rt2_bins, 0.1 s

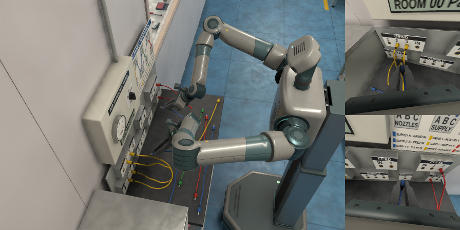R 687 -85 235, 70 -8 -71, -12 -99 0, 16. L 665 201 212, 64 30 -71, 42 -91 -1, 16. Base. Camera 325 1038 1515, 18 -63 -75, -97 -23 -4

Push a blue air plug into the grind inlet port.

0 129 129 128 128 127 131 255 129 117 127 128 128 113 255 128 128 128
